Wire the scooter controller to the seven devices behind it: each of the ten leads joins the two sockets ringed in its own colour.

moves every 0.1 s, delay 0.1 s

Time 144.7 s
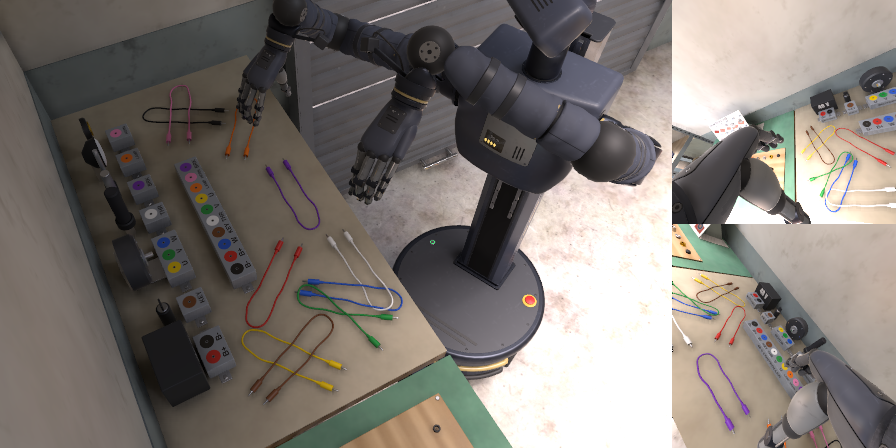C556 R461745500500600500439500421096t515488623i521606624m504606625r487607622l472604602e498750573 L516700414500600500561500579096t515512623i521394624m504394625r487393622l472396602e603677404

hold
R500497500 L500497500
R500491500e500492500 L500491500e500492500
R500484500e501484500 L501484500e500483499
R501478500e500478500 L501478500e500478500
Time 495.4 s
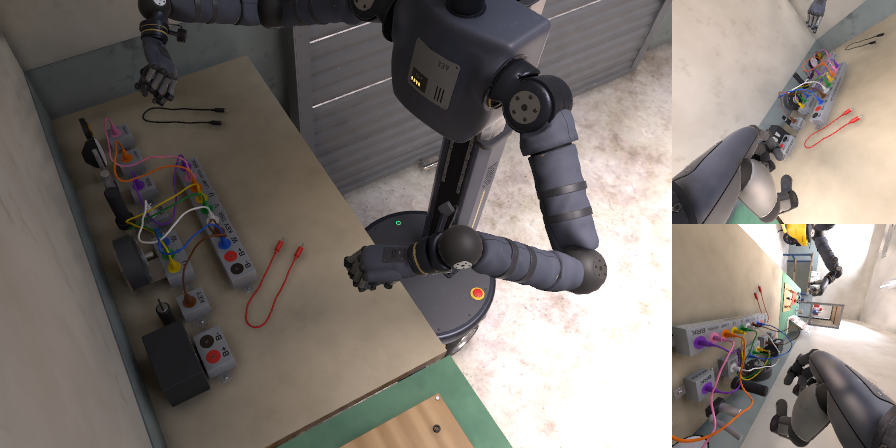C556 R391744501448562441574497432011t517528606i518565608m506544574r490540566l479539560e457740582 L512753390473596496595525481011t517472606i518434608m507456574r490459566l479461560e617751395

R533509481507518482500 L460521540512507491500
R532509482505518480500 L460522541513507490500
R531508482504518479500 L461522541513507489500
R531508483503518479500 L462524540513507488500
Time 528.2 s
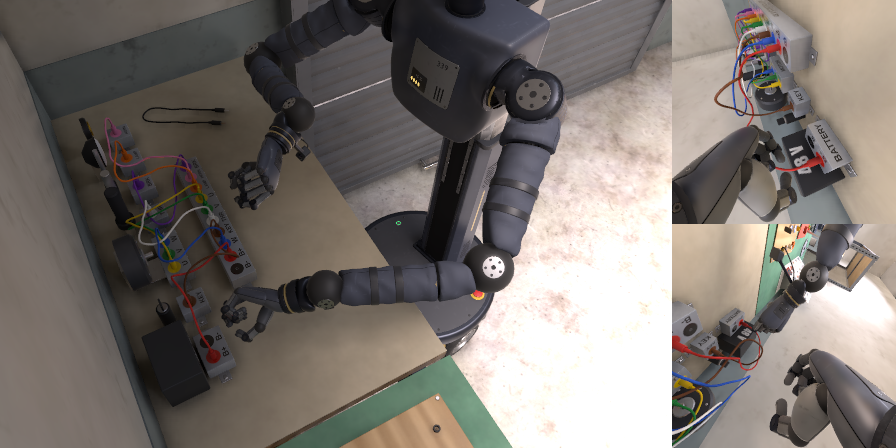C556 R446743434411530467535500406011t518529606i517565608m507543574r490540566l478539560e453750543 L449777374436544437570498428006t518468607i518438608m506456574r490460566l479461559e574746392

R514506507508505474500 L541467518508496493500
R512509507507505475500 L535468519511495491500t500504500i499497500
R510510507506505477500 L527473517511495491500
R510510506505504480500 L520480514508496493500
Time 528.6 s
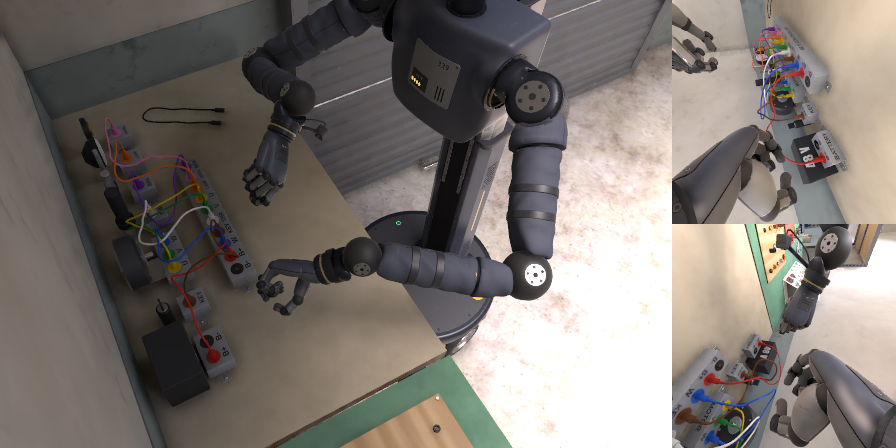C556 R454748438431569481526500403011t518529606i517565608m507543574r490540566l478539560e453748535 L469762383446559440574500433009t518470607i518436608m506456574r490460566l479461559e590743387

R508509504504503486500 L514486509505497496500
R506507503503502491500 L509491506503499498500
L504495502502500499500
R501501501500501499500
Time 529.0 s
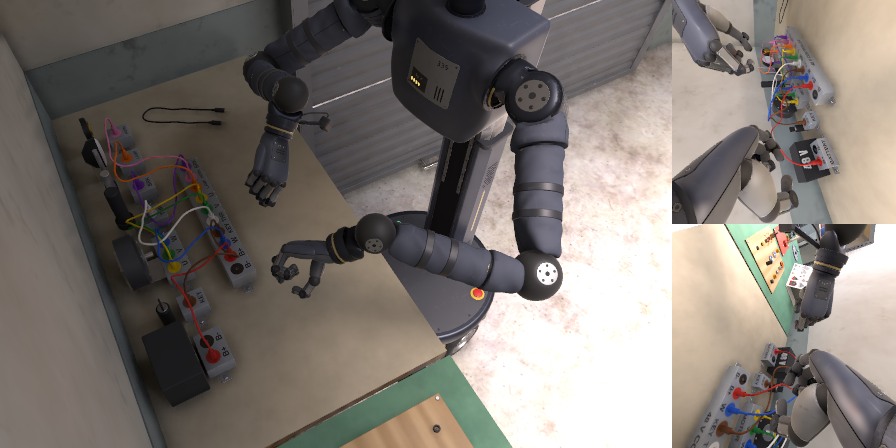C556 R458752440444582487523500403011t518529606i517565608m507543574r490540566l478539560e453749534 L475757387451565442576500436011t518472607i517435608m506456575r490460566l479461559e592741386

hold
hold
R496501507500500499500 L502500501501497500500
R491503517500500497500 L504500500501494500500
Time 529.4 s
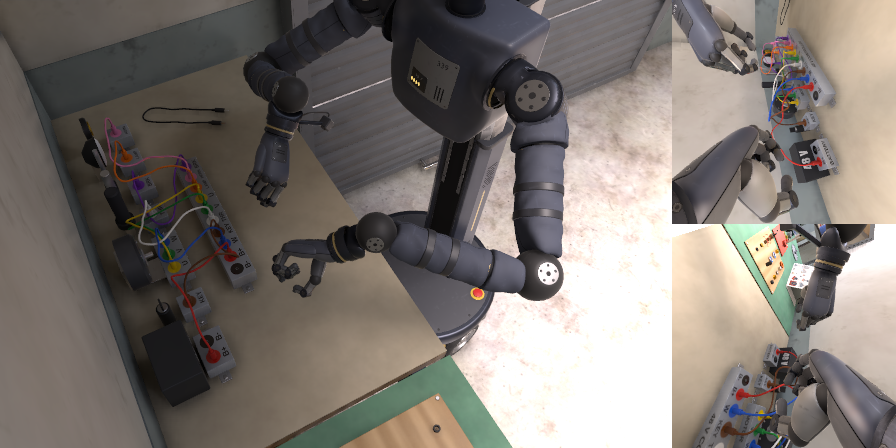C556 R458752441445583488522500402011t518529606i517565608m507543574r490540566l478539560e453750534 L475757387451566443576500436011t518472607i517435608m506456575r490460566l479461559e592741386

R484506530501501494500 L506500500502491499500
R479508541502502491500 L509499500504488499500
R475510549503502488500 L512499500506484499500
R473511553503502486500 L514500499507480499500
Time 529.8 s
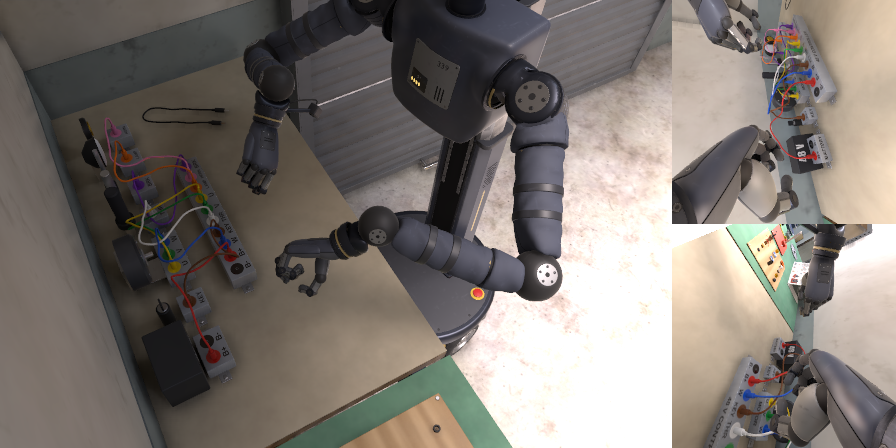C556 R452755453452587490520500402011t518529606i517565608m507543574r490540566l478539560e452749549 L478757386460569439584502446011t518472607i517435608m506456575r490460566l479461559e592743387

R473511554503503485500 L514500498508479499500
R472511554503503483500 L514499498508480500500
R472511553503503482500 L515500499509481501500
R472511553503503482500 L516500498510481502500
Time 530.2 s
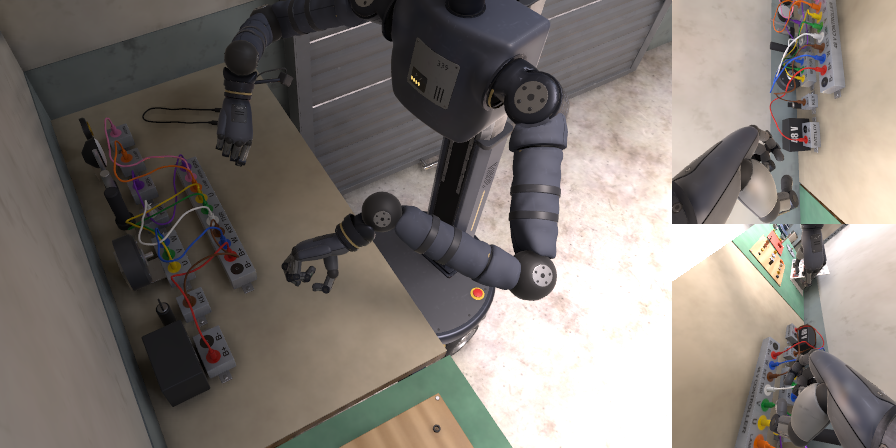C556 R439761480477597496516500401011t518529606i517565608m507543574r490540566l478539560e456740581 L486757386481577440597507479011t518472607i517435608m506456575r490460566l479461559e590747389

R472511554503503482500 L519500497512482503500
R473511554502504481500 L523500497514485505500
R473512554502504481500 L527500497516492507500
R473513554502503482500 L530501496518499507500
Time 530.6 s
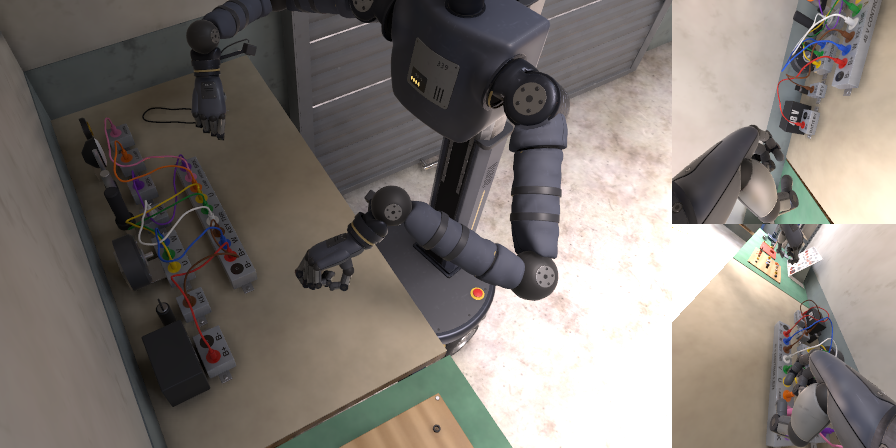C556 R428765501501600499511499401011t518529606i517565608m507543574r490540566l478539560e460732593 L494757385490586450599514503011t518472607i517435608m506456575r490460566l479461559e594750390

R474517552502503483500 L528501496517508506500
R475523550502503484500 L525500496514514506500
R476531546502502485500 L522500497512516505500
R479538541501502487500 L520500498510516503500
